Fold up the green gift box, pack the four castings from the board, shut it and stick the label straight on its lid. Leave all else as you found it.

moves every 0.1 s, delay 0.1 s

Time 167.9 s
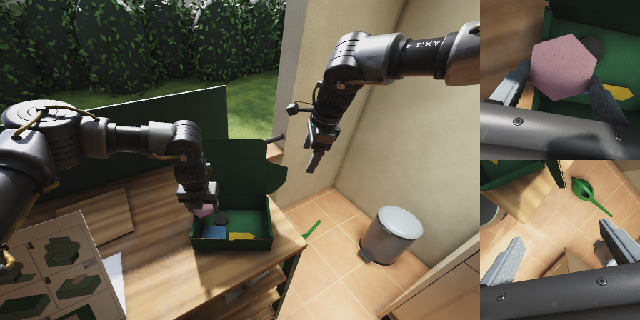C539 R550596372491599509511492599095e587511313 L473637358501598518600500495072e418547331 E503539

R498503501500496500500 L554496504501499499500
L555496504501498500500
L551496504
L533498503
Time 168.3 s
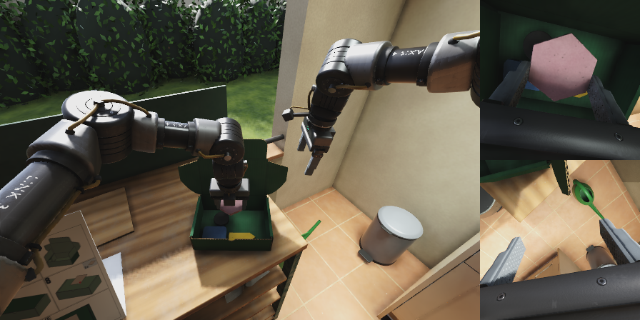C539 R549599373491599507501493600095e586513315 L496636360500598518600500498072e442545332 E503539

L513499501
hold
L497500500500500499500
hold
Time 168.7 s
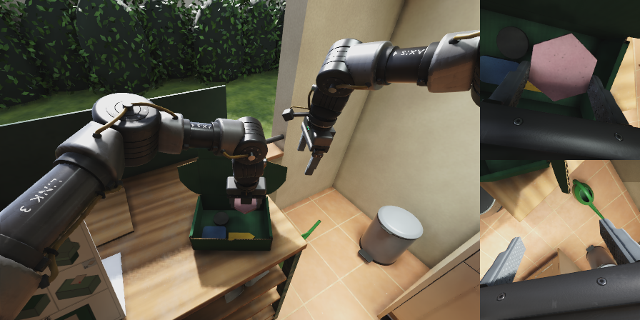C539 R549599373491599507501493600095e585513315 L504635361500598518600501498072e450546331 E503539

L500510500
L501530500
L500546499
L499551500
